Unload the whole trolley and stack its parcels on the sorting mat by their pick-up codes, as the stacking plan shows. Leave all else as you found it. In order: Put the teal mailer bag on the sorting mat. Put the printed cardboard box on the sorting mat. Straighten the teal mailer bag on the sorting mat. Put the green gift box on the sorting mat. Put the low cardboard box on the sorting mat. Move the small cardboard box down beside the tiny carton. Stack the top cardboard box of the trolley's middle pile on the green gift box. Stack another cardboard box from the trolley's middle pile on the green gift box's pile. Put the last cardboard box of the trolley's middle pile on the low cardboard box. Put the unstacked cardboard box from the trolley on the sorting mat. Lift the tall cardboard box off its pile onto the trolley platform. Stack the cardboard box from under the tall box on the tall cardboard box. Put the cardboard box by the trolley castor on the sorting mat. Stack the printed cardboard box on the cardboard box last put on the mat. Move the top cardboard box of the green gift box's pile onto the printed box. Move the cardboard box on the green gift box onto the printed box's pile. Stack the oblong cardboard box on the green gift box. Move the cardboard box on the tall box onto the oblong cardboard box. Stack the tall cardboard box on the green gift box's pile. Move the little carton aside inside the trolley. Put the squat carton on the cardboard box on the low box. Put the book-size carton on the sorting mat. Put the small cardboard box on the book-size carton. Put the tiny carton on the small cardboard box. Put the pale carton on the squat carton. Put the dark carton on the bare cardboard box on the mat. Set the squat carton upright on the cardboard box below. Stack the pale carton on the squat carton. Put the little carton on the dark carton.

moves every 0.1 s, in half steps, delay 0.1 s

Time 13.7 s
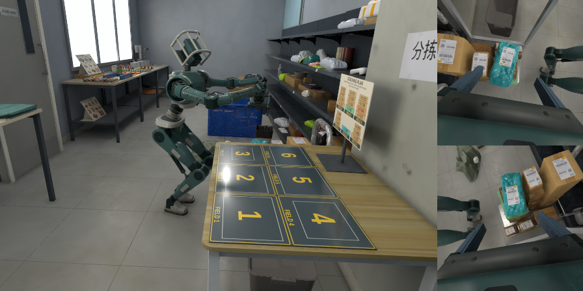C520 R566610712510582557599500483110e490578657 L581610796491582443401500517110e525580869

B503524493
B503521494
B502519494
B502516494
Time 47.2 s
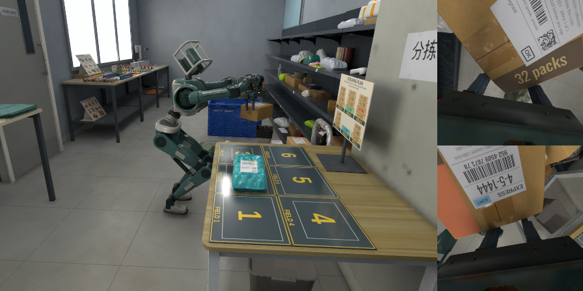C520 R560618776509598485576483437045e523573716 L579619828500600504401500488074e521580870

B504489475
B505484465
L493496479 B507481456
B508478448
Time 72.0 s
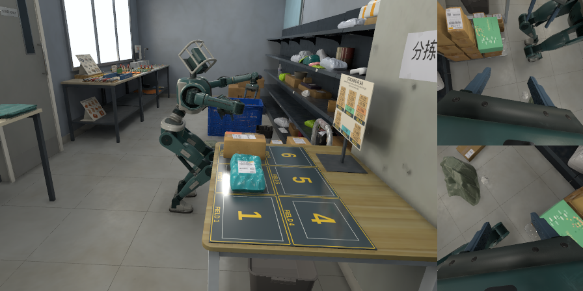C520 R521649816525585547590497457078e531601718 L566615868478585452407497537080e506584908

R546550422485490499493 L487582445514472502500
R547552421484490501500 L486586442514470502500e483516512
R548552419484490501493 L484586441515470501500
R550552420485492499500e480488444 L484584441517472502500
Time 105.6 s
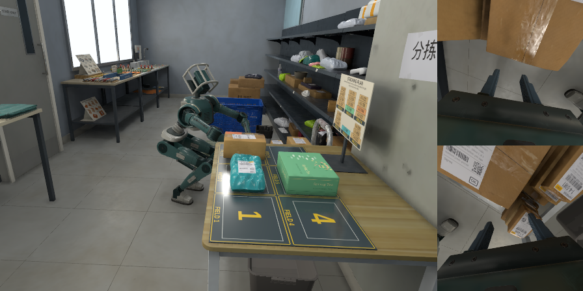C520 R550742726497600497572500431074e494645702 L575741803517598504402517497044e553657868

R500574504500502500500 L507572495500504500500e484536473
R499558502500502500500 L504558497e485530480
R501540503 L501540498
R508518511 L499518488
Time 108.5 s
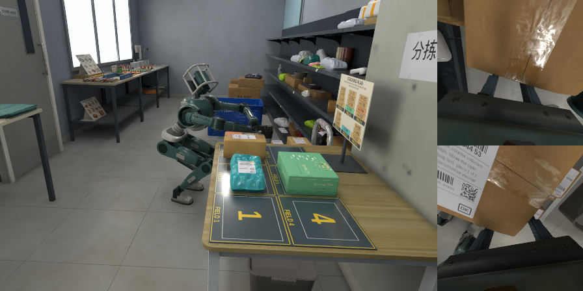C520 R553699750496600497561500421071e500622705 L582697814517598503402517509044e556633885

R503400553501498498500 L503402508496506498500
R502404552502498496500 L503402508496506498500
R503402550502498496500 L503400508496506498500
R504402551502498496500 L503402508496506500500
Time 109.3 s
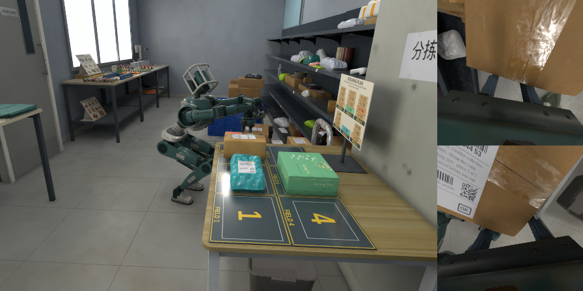C520 R553659764495600498555500416070e502604713 L587658826517598501403517517044e553617895

R505404549502498496500 L504404511498506499500e491454500
R503404550502500496500 L502402510498506499500
R503404548 L501402512498506499500
R501402549499500497500 L501404512498506499500e486446498
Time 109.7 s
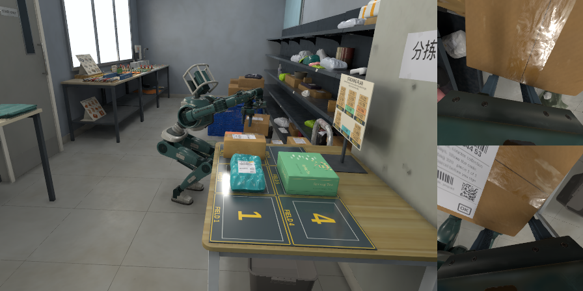C520 R554643771495600498552501415070e503598718 L589641831517598501403517520044e551611897

R501402549499500497500 L501404512498506499500e479432497
R501404549500500496500 L501402512496506498500e477432493
R504406546e494444564 L502402510498508499500e474432490
R501406549500500496500e489438570 L502402510498508499500e470430483
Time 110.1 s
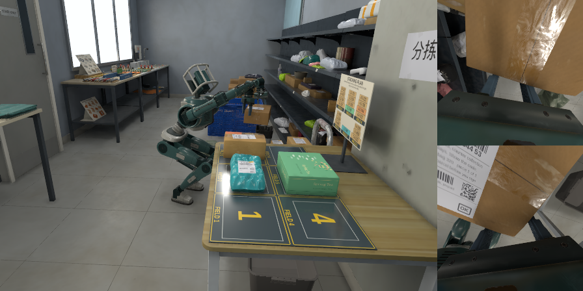C520 R554621779495600498548501412070e503585730 L592619838517599500404516524044e546595896

R501406549500500496500e491446573 L499404511498506499500e469432481
R502406547499500497500e490450582 L499406511498506499500e467434475
R503414544e490458582 L500410509499506497500e469442472
R503428539500498496500e490468577 L497422505499506497500e475452470
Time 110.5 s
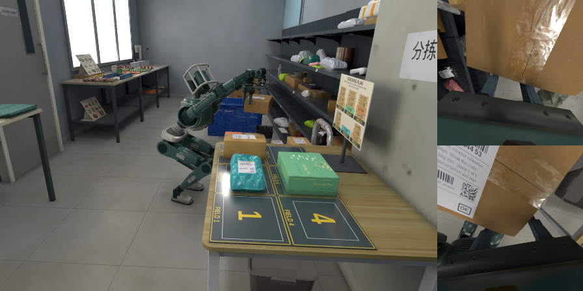C520 R554604785495600498545500411070e501577741 L593603843517599499405516527044e541585894

R503444535501498498500e486472571 L496440500e478462472
R501460529501498498500e483474563 L494456495e484474477
R501478521e487484540 L493474488499504497500
L490486484
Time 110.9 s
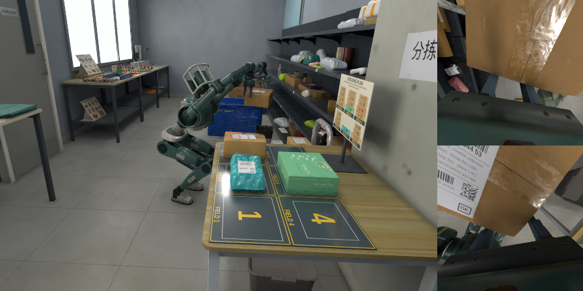C520 R554594789495600498544501410070e498571754 L595593846517599499406517529044e537578889

hold
L490492484
L490492484498502499500
B500499500
B500497500
B500495500
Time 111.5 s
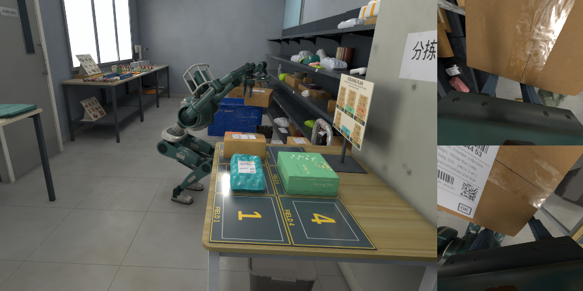C520 R554593789496600498544500410070e497570755 L595592846517599498406517529044e537578888

B500493500
B500491500
B500490500
B500488500
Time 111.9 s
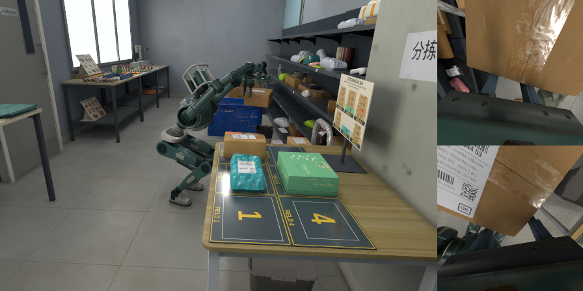C520 R553593786496600498544500410070e496570751 L594592842517599499406517529044e535578884

B500486500
B500484500
B500482500
B500480500
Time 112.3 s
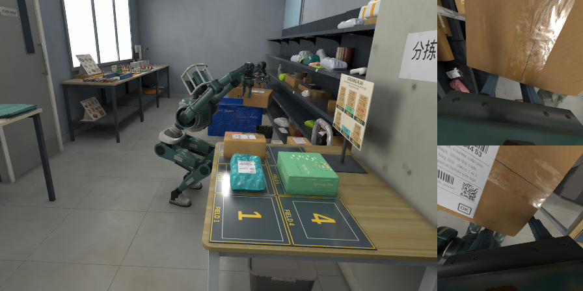C520 R551593780496600498544500410070e494570745 L592592836517599498406517529044e533578878

B500478500
B500477500
B500476500
B500474500
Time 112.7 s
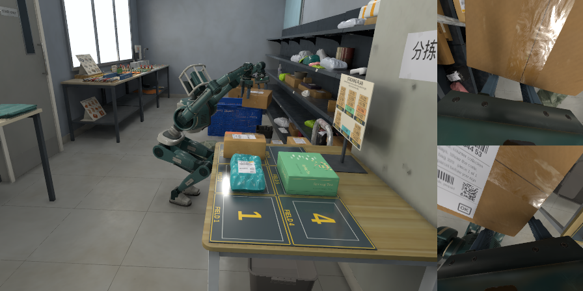C520 R548593771496600498544500410070e492570738 L589592828517599499406517529044e531578871

B500472500
B500471500
B500470501
B500468501
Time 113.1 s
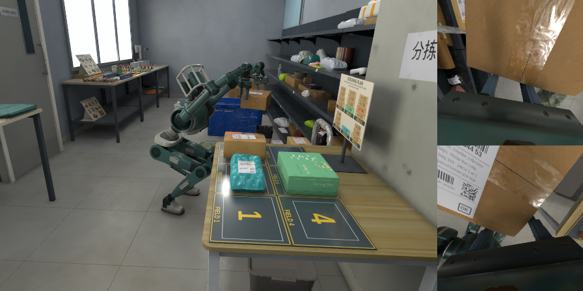C520 R544593759496600498544500410070e487570723 L585592816517599498406517529044e526578857

B500467500
B500467500
B500465500
B500464500
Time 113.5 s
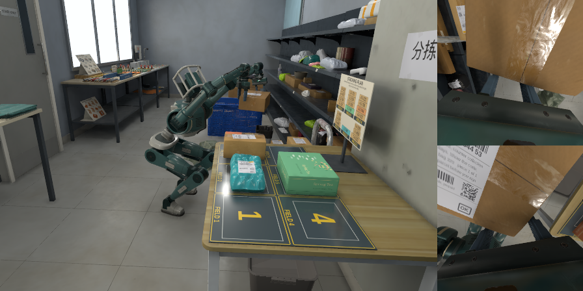C520 R540593745496600498544500410070e482570709 L580592802517599498406517529044e522578843

B500463500
B501462500
B501462500
B500461501
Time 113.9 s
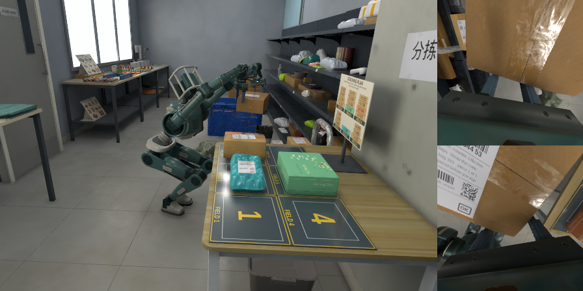C520 R535593731496600498544500410070e479570697 L576592788517598499406517529044e518578831

B500461501
B500461500
B500460500
B500459500
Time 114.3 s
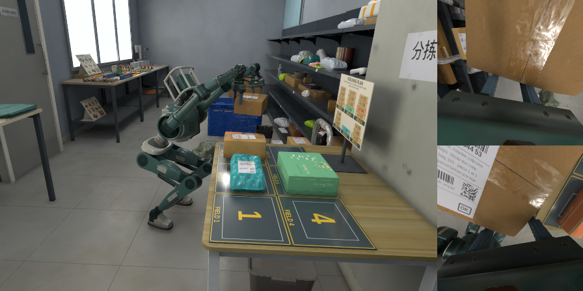C520 R530593713496600498544500410070e472570677 L570592770517599498406517529044e511578810

B500459500
B500460500
B500459500
B500460500
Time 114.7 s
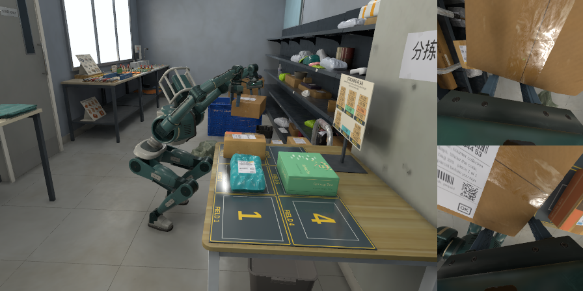C520 R525593698496600498544500410070e468570664 L565592755517599499406517529044e507578797

B500460501
B500460501
B500460500
B500461500
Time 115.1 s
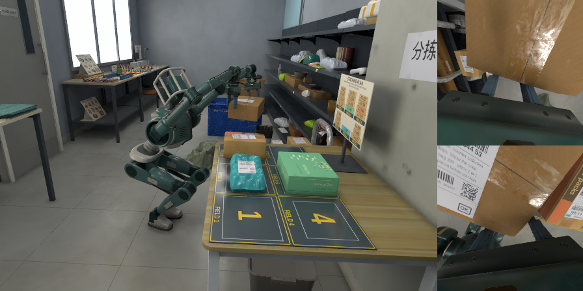C520 R519593679496600498544500410070e461570643 L559592737517599499406517529044e500578777

B500462500
B500463500
B500463500
B501464500
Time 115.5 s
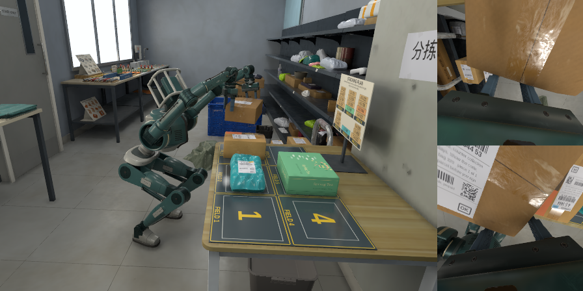C520 R514593665496600498544500410070e458570631 L555592722517598499406517529044e496578765

B501465500
B500466500
B500467501
B500468501
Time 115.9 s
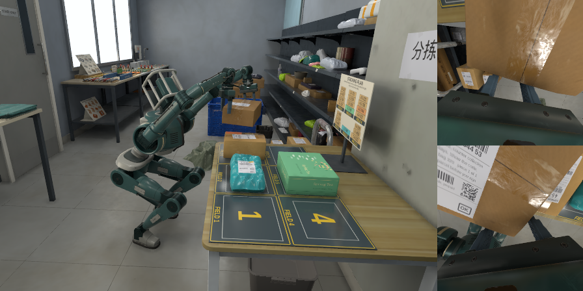C520 R510593651496600498544500410070e453570617 L550592708517599499406517529044e492578750

B500470500
B500471500
B500473500
B500474500
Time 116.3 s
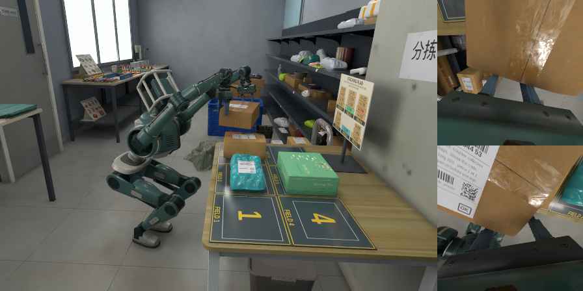C520 R505593638496600498544500410070e449570604 L546592695517598499406517529044e488578737

B500475500
B500477500
B500479500
B500480500
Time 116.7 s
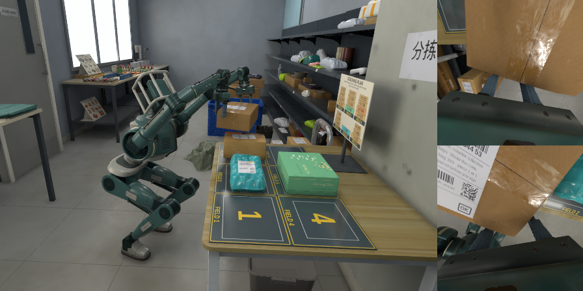C520 R502593627496600498544501410070e446570593 L543592685517598499406517529044e484578727

B500482500
B500484500
B500486500
B500487500
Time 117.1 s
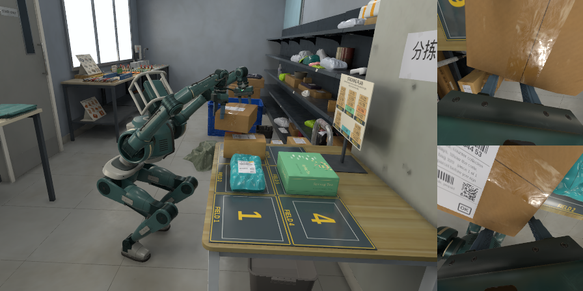C520 R500593620496600498544500410070e443570586 L540592677517598499406517529044e482578719

B500489500
B500491500
B500493500
B500495500
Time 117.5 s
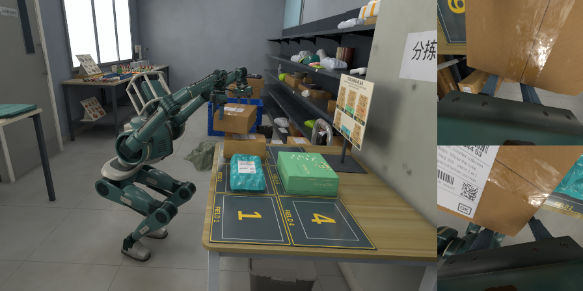C520 R498593615496600498544501410070e442570580 L539592672517598499406517529044e480578714

hold
B501499501
B506496504
B515491509
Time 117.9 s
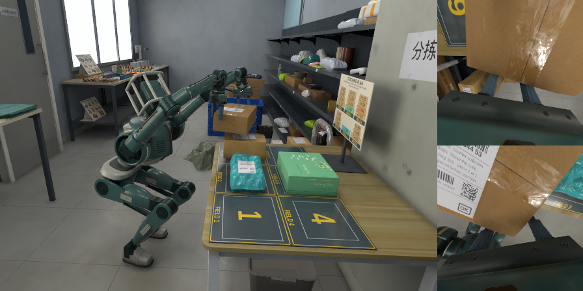C520 R498593614496600498545500411070e442570579 L538592671517598499406517528044e480578713

B526486515
B535481520
B544477524
B550474528
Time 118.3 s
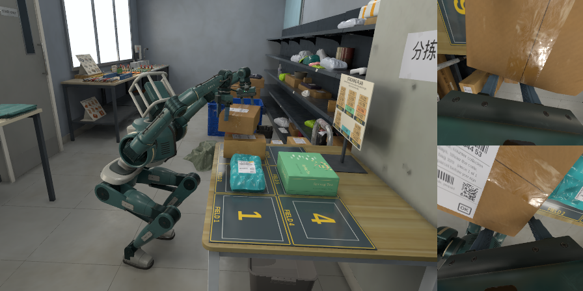C520 R507593610496600498548500412070e452570573 L545592669517598499405517524044e485578709

B554472531
B557470532
B558469533
B556471532
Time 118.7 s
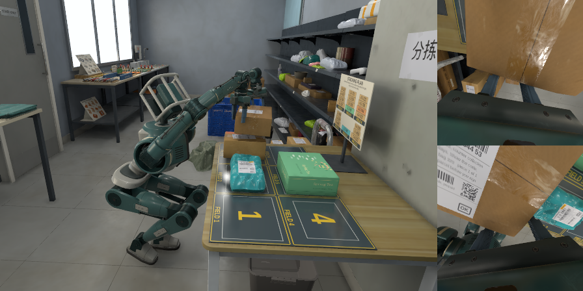C520 R532593601496600498557501418070e484570557 L563592663517598501403517514044e501578695

B554472531
B548475528
B541478524
B533482519
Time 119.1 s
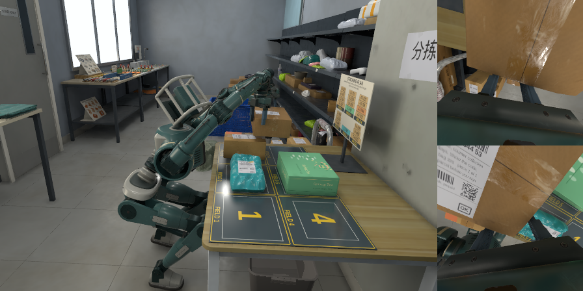C520 R553593596496600497564501423070e509570548 L579592661517599503402517505044e514578687

B525487514
B514493508
hold
hold
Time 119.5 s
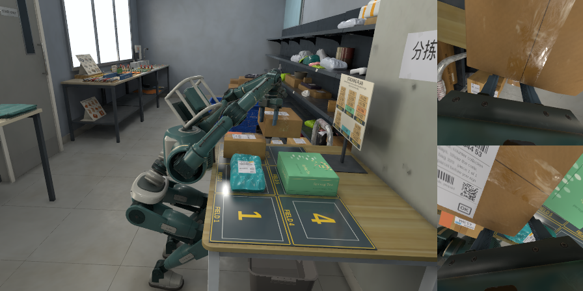C520 R562593594496600497567501426070e517570546 L586592660517599503401517502044e518578685

hold
hold
hold
R506506514 L504502482
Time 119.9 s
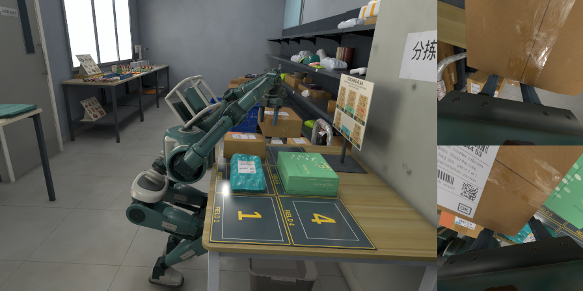C520 R562593594496600497567501426070e517570546 L585592660517598503401517502044e518578685

R517516515 L515514483
R532532516501496498500 L528528483
R541542515501498498500 L541538480500504500500
R552552516 L552548479
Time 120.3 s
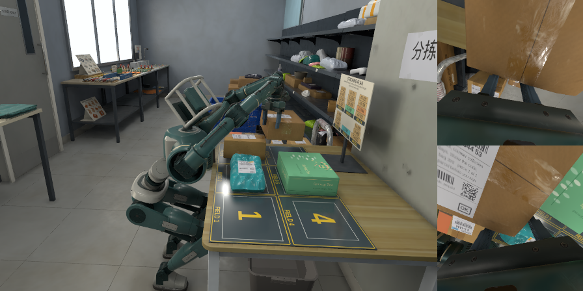C520 R568600594496600497567500425070e520574547 L592599660517599503401517502044e522581683

R557560516501498498500 L556556480499504497500
R550564515e523532522 L550558480499504497500
R541566515e518528513 L539560479
R526562515 L523558480
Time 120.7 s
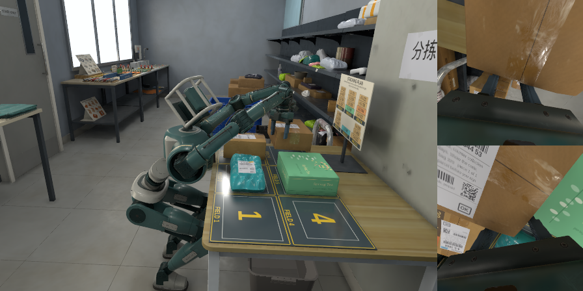C520 R579614595496600497566501425070e526581550 L604613660517598504402517503044e528587681

R513560515501498498500 L510558478498504499500e506518512
R504550515 L502548477e500512513
R500542513 L496538476e498510514
R498530514 L493526477
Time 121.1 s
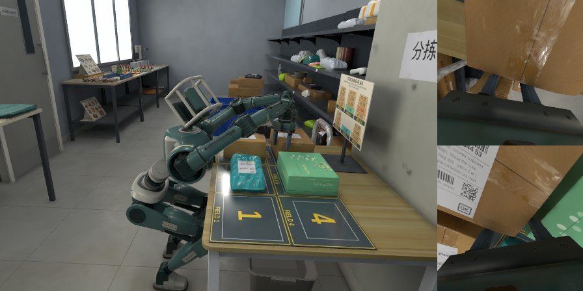C520 R581626595496600497566500425070e529584546 L606625660517598504402517504044e529591685

R498522514 L493518477
R499512515 L495510478
R500508513 L495504478
hold
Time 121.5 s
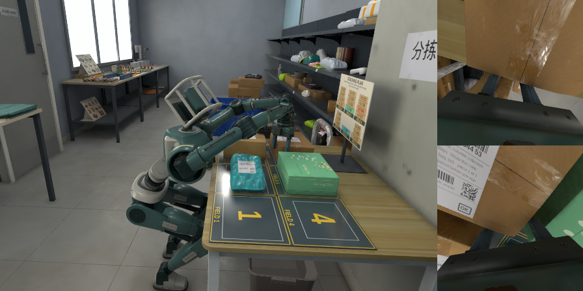C520 R581629595497600496566499425070e530585544 L606629661518598504402518504044e529593686

hold
hold
hold
R495502511504498500514 L494496484
R491502505 L496496489
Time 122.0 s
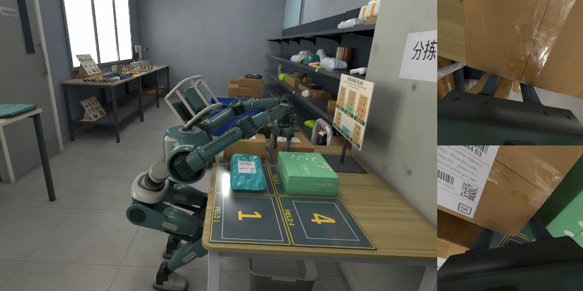C520 R581630595498600496566499425071e529585543 L606629660518598503402518504044e529593687

R487500494502496501500 L498494499
R483500485 L499494511
R484498483 L500496518
R487496485 L503498517
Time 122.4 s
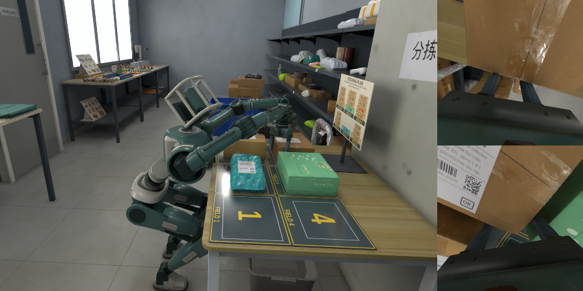C520 R579630594498600497567499425084e529583540 L606629661518598503402518505044e529593687

R493486492 L502488510
R496472498e492488507 L500472504
R500452500e489484519 L500452500
R501436498e488486525 L499436497
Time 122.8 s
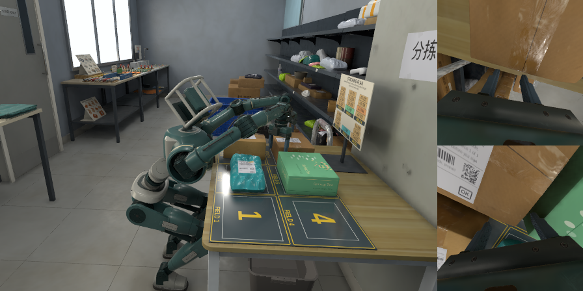C520 R577626592498600497567500426084e527580539 L606624663518598502402517505044e529592685

R500428500e487488532 L498428499
R499430502e490490535 L500430500
R499446502e492494531 L500448500
R500464500 L500464500
